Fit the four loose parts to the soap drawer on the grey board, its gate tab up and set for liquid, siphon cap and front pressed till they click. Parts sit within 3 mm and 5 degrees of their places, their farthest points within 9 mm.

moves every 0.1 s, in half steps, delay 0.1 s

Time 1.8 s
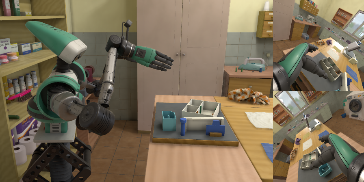C516 R526544528561539569573508432096t515488623i521606624m504606625r487607622l472604602e465583453 L517567631572541445438505422096t515512623i521394624m504394625r487393622l472396602e433620672

hold
R498494501 L500494500
R497484499e495482498 L497484499e506494488
R497468499e489466496 L497468499e506484480
R496454497e487450495 L496454500e502470477
R496448500e490446498 L497448499e506460480
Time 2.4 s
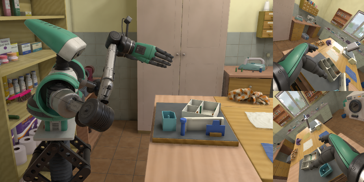C516 R525538528561539569573508432096t515488623i521606624m504606625r487607622l472604602e464577453 L517561630573541444437505422096t515512623i521394624m504394625r487393622l472396602e435616668

R498444501e494446501 L498444501e510458480
R501446502e495448503 L502446499e509458482
R503454501500500500500e494452501 L503452501e502460486
R502458499e492456497 L502458499e498462487
R500458500e492456497 L500460500e497464488
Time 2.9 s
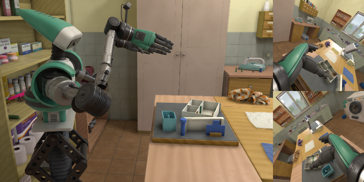C516 R525525528561539569573508432096t515488623i521606624m504606625r487607622l472604602e463564453 L517547630572541444437505422096t515512623i521394624m504394625r487393622l472396602e436605664

R500456500e493454499 L500458500e500464487
R500458500e495456498 L500456500e500464487
R502458499e495456498 L500458500e500464487
R502458499e495456498 L503460501e501464484
R502458499e495454498 L503458501e503466483
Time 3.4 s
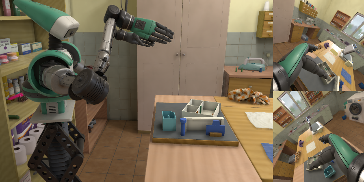C516 R525514528561539569573507432096t515488623i521606624m504606625r487607622l472604602e461553453 L517536630572541445437505422096t515512623i521394624m504394625r487393622l472396602e437595661

R501464502e494456496 L500462500e502468481
R500474500e490464494 L500474500e497478479
R500488500e494480496 L500488500e499492480
Le503500488
hold
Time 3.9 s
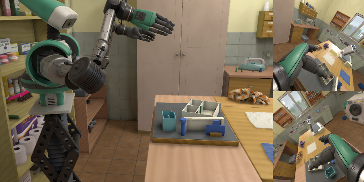C516 R525508528561539569573507432096t515488623i521606624m504606625r487607622l472604602e460545452 L517531631572541445437505422096t515512623i521394624m504394625r487393622l472396602e437591656

hold
hold
hold
B501501496
B502504487
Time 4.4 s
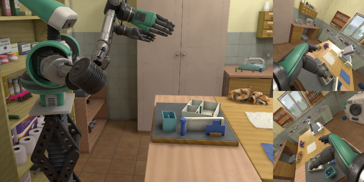C516 R526508528561539569573508432096t515488623i521606624m504606625r487607622l472604602e460546452 L517531631572541445437505422096t515512623i521394624m504394625r487393622l472396602e437591656

B505508476
B507512465
B510515454
B512518444
B514521436
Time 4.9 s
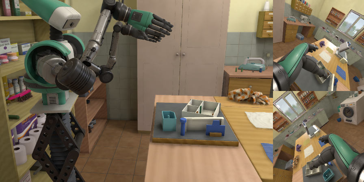C516 R523508518570539560563507423096t515488623i521606624m504606625r487607622l472604602e448546452 L529531621564541435427505431096t515512623i521394624m504394625r487393622l472396602e453591657

B515523430
B516525424
B518526420
B518527417
B519527416
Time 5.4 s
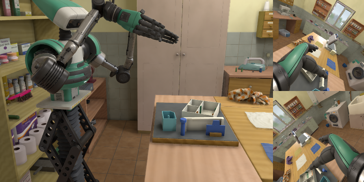C516 R514508500583539539540507408096t515488623i521606624m504606625r487607622l472604602e424546456 L547531597544541420412505453096t515512623i521394624m504394625r487393622l472396602e484591653

B518527416
B518526418
B517525422
B516523427
B514521434
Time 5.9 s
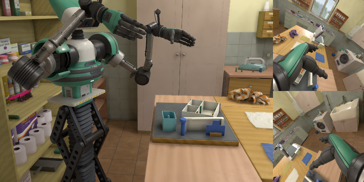C516 R500508484591539514512507401096t515488623i521606624m504606625r487607622l472604602e401546468 L560531568520541411402505480096t515512623i521394624m504394625r487393622l472396602e515591639

B512519441
B510516451
B508513461
B506509472
B504506482
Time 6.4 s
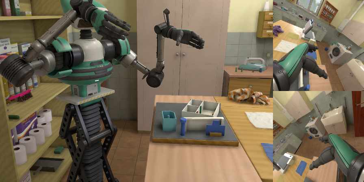C516 R490508477592539499496507400096t515488623i521606624m504606625r487607622l472604602e389546477 L563531550505541409400505497096t515512623i521394624m504394625r487393622l472396602e530591627

hold
hold
hold
hold
hold
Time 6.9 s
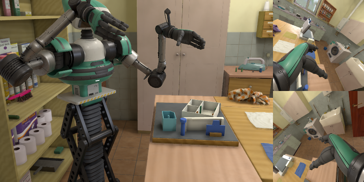C516 R489508476592539498494508400096t515488623i521606624m504606625r487607622l472604602e389546478 L562531549504541409400505498096t515512623i521394624m504394625r487393622l472396602e531591626

hold
hold
hold
hold
hold
hold
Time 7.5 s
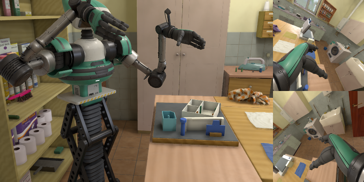C516 R489508476592539498494508400096t515488623i521606624m504606625r487607622l472604602e389546478 L562531549504541409400505498096t515512623i521394624m504394625r487393622l472396602e531591626

Li501500500r500513502l500503502
Li502500500m501500500r501546492l502524507
Lm502500500r502562468l506556494
Li502500500r502551450l507562465
Lr501522456l504540454
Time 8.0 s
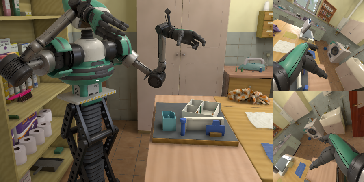C516 R489508476592539498494508400096t515488623i521606624m504606625r487607622l472604602e389546478 L563531549504541409400505498096t515512623i523395624m506394625r489455593l477450598e531591626

Lr501505476l502511463
Lr501501493l501500487
Lt500499500i500503501m500501500r501500495l501499494
L505508497505504496500t500494501i500510501m500507500
L511522495512512488500t500489501i500515501m500512500
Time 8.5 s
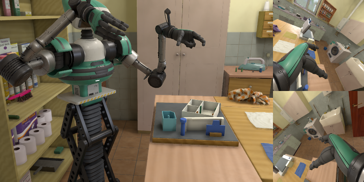C516 R489508476592539498494508400096t515488623i521606624m504606625r487607622l472604602e389546478 L563531548504542409400506499096t515510623i524398625m506396625r490460567l479461560e531591627

L518534491518518482500t500485501i500512500m500512500
L522540490521522479500t500487501i500510500m500512500
L523542489522524476500t500488500i500511500m500512500
L521544488522524476500t500487500i500511500m500512500
L521544488522524476500t500489500i500511500m500512500
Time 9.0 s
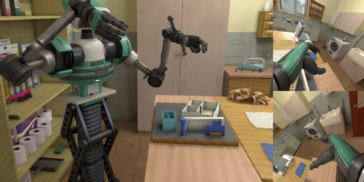C516 R489508476592539498494508400096t515488623i521606624m504606625r487607622l472604602e389546478 L568542546496558418405523520059t515491625i524418626m506415625r490460567l479461559e530592634

L523544487522524476500t500489500i500512500m500512500
L523544487524522475500t500491500i500512500m500512500
L521544488524522475500t500491500i500506500m500512500
L520544486522524476500t500491500i500505500m500505500
L520544486522524476500t500496500m501504500
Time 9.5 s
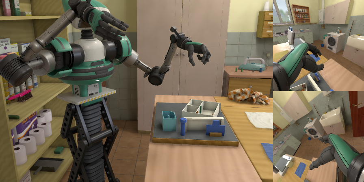C516 R489508476592539498494508400096t515488623i521606624m504606625r487607622l472604602e389546478 L573554543495574433418535545029t515476625i524432626m506433625r490460567l479461559e532590640

L520544486522524476500
L521544488524522475500t501491497i499506498m500507498r500500498l500500499
L521544488524522475500t500498500i500500499m500501500r500500499l500500501
L520544486524524475500l500500501
L520544486523524478500i500497501r500500501l500500501
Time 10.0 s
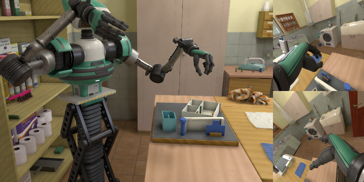C516 R489508476592539498494508400096t515488623i521606624m504606625r487607622l472604602e389546478 L579566540499587451438538569021t515471624i524435625m506435625r490460565l479461560e534586640

L520544486523524478500i500499501
L518546487522524476500
L518544487522524476500
L518544487522522476500
L518544487524522475500
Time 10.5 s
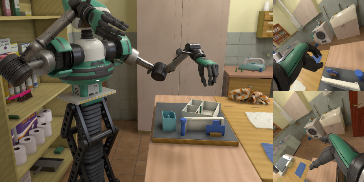C516 R489508476592539498494507400096t515488623i521606624m504606625r487607622l472604602e389546478 L584578538509594468462533587023t515472625i524434626m507434625r490460566l479461560e536583637

L517546485524524475500
L518546487524524475500
L518546487522524476500
L518548487522524476500
L518548487522524476500
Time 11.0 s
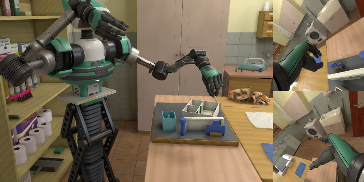C516 R489508476592539498494508400096t515488623i521606624m504606625r487607622l472604602e389546478 L589591535525596485488519597023t515472625i524434626m507434625r490460566l479461560e538581632

L518548487524524475500
L516554488522522476500
L514566489521520479500
L512564492515516484500
L507554497508508489500
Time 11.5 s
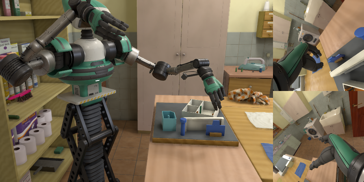C516 R489508476592539498494508400096t515488623i521606624m504606625r487607622l472604602e389546478 L594606532541591496508501600023t515472625i524434626m507434625r490460566l479461560e538581627

L502534499
hold
hold
hold
L496512495501502502500i500501500
L494528492501504502500
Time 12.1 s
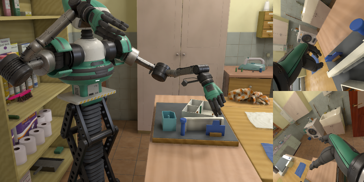C516 R489508476592539498494508400096t515488623i521606624m504606625r487607622l472604602e389546478 L594610532542590496509500600023t515472625i524434626m507434625r490460566l479461560e537582627

L493544490
L495552494500502500500t500496500i500503500m500503500
L496552495t500495499i500502499m500502499r500500499l500500499
L499546498t501491498i500504499m500504499r500500497l500500498
L500536500t500496500i500505500m500504500r499500500l501500500
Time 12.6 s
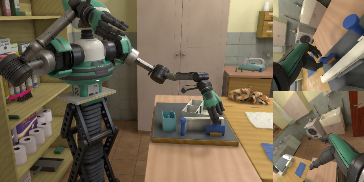C516 R489508476592539498494508400096t515488623i521606624m504606625r487607622l472604602e389546478 L593622530542591496512499599017t515469624i523437625m506437625r490460566l479461560e534586626

L500528500t500497501i500503501r500500501
L500518500t499499501i500503501m500504501l500500501
L500506500t500496500i500505500m500505500
Lt500495500i500506500m500505500
Lt500495500i500507500m500506500
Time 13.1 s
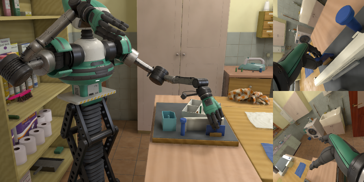C516 R489508476592539498494508400096t515488623i521606624m504606625r487607622l472604602e389546478 L593627530542591496512499599005t515463625i524443626m507443625r490460566l479461560e534587626

Li500506500m500505500
Lt500497499i500503499m500501499
Lt501491497i499503498m499502498r500500499l500500499
Lt501487495i498505497m499503497r500500497l501500497
Lt501485495i499504498m499504498
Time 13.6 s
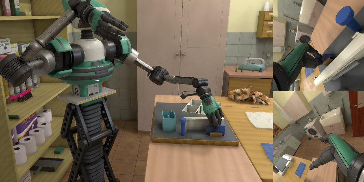C516 R489508476592539498494508400096t515488623i521606624m504606625r487607622l472604602e389546478 L593627530542591496512499599001t515463625i524448626m506446625r490460566l478461559e534587626

Li499504497r500500497l501499497
L501496502t502487495r500500497l501499497
L500484500t502487495
L500468500i498506497m500504498r500500497l500500498
L500454500r499500497l500500498
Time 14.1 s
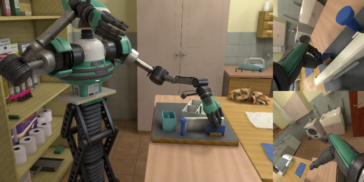C516 R489508476592539498494508400096t515488623i521606624m504606625r487607622l472604602e389546478 L593625530542591496512499599000t515461624i524446626m506446625r491460561l479460555e534586626

L499442503
L500422509498502501500t501489496r500499497l500499498
L501412521498504501500
L505432553500510500500
L509460584500514500500r499499499l500499499
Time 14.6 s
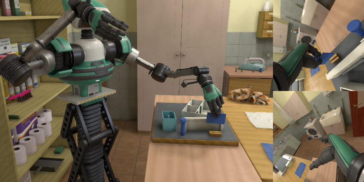C516 R489508476592539498494508400096t515488623i521606624m504606625r487607622l472604602e389546478 L593607533542591494514500599000t515461624i523446626m506446625r490459557l479459552e537581630

L511486606501516502500
L512496612501518502500
L513502611501518502500r500498499
L513502609500518500500
L512502608502518499500
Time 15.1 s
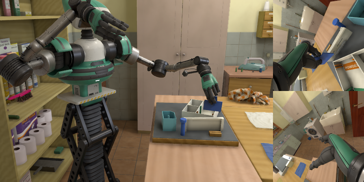C516 R489508477592539498494507400096t515488623i521606624m504606625r487607622l472604602e389546478 L596604559540591488528500596000t515461624i523446626m506446625r490458556l478458551e536579652

L510502608503518501500
L511502606501518502500
L510504595501516502500
L508514567501510502500
L505522538501506502500
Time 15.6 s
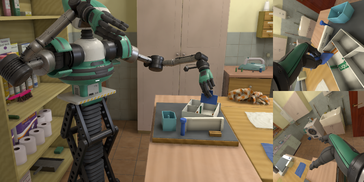C516 R489508477592539498494507400096t515488623i521606624m504606625r487607622l472604602e389546478 L598604584538591482542500591000t515461624i523446626m506446625r490457556l478458551e532575668

L502518514
L502508504
hold
hold
L501504502496500497500
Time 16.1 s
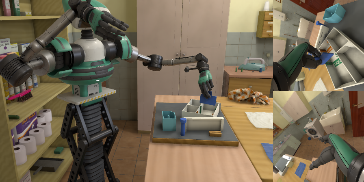C516 R489508476592539498494508400096t515488623i521606624m504606625r487607622l472604602e389546478 L599607587537591482544500590000t515461624i523446626m506446625r490457556l478458551e531575668

L502508504493502495500
L504512503490504494500e491502513
L504512503491504495500
L503514501
L500516500497500499500
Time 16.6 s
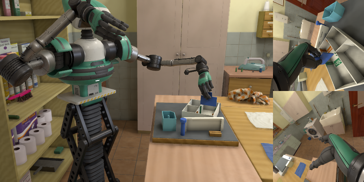C516 R489508476592539498494507400096t515488623i521606624m504606625r487607622l472604602e389546478 L599610588540588476546504589000t515461624i523446626m506446625r490457556l478458551e529576670

L499518498
L498518501
L500516500
L500516500
L500510500
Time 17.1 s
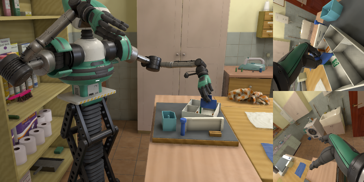C516 R489508476592539498494508400096t515488623i521606624m504606625r487607622l472604602e389546478 L599614588541588475546504589000t515461624i523446626m506446625r490457556l478458551e529578670

hold
hold
L500514500
L500528500
L498542501500502500500
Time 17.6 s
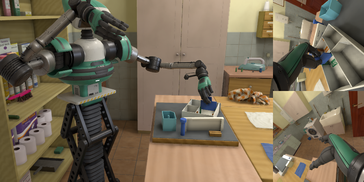C516 R489508476592539498494508400096t515488623i521606624m504606625r487607622l472604602e389546478 L600618588541588475545504589000t515461624i523446626m506446625r490457556l478458551e528579670

L500544500497502499500
L500538500
L500526500
hold
L498504501
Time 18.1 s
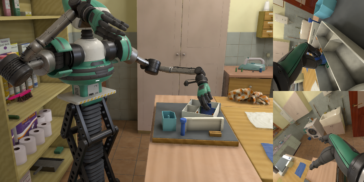C516 R489508476592539498494508400096t515488623i521606624m504606625r487607622l472604602e389546478 L599626588541587474546505589000t515461624i523446626m506446625r490457556l478458551e527582668

hold
L500500500
Lt500492497i499506498m500503498
Lt500497499i500502499m500501499
L500498500t500501500i500499500m500499500
Lt500501500i500498500m500499500
Lt500502500i500498500m500498500
Lt500502500i500497500m500497500
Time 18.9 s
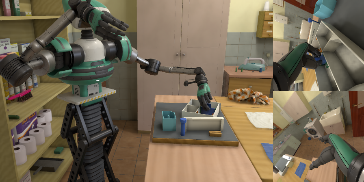C516 R489508476592539498494508400096t515488623i521606624m504606625r487607622l472604602e389546478 L599626588541588474546505589003t515462624i524444626m506444625r490457556l478458551e527582669

Lt500506500i500494500m500494500r500501501l500501501
Lt500506500i500494500m500494500r500501502l500501504
Lr500502506l500501503
Lr500501504l501501506
Lr500501507l501501504
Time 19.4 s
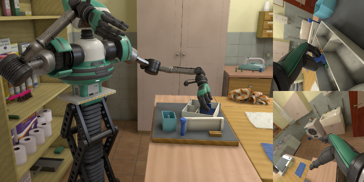C516 R489508476592539498494508400096t515488623i521606624m504606625r487607622l472604602e389546478 L599626588541588474546505589017t514469624i524437626m506437625r490459561l478460555e527582669

Lr500501505l501501504
Ll500500502
L500498500
L500486500r500500501l500500501
L500472500t500502500i500498500m500498500
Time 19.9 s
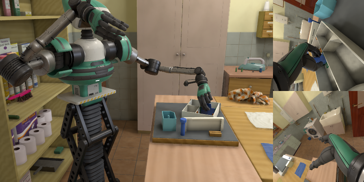C516 R489508476592539498494508400096t515488623i521606624m504606625r487607622l472604602e389546478 L599625588541588474546505589017t515469624i524437626m506437625r490460566l478461559e527582669

L500448500t500508500i500492500m500492500
L495430498500502500500t500513500i500487500m500487500
L477434489504512500500t500517500i500484500m500484500
L453452476508526503500t500518500i500482500m500482500
L438474468509534505500t500519500i500482500m500482500
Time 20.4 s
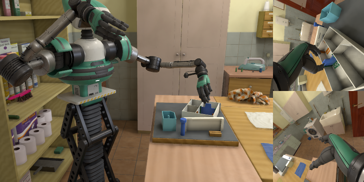C516 R489508477592539498494507400096t515488623i521606624m504606625r487607622l472604602e389546478 L595611585538588473554503584052t514486624i524420626m506420625r490460566l478461560e529577669

L433490463509538505500t501517500i500484500m500484500
L433500461512538506500
L433500461512538506500
L432498464509538505500
L432498464509538505500
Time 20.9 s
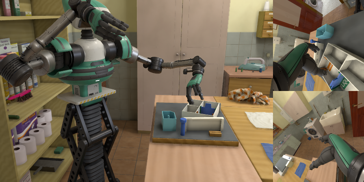C516 R489508476592539498494508400096t515488623i521606624m504606625r487607622l472604602e389546478 L577610576525592470578499562084t515503624i524404626m506404625r490460566l478461560e532579663

L431498462509538505500
L433500461511538504500
L433500461512538506500
L433498461512538506500
L431498462509538505500e511504448
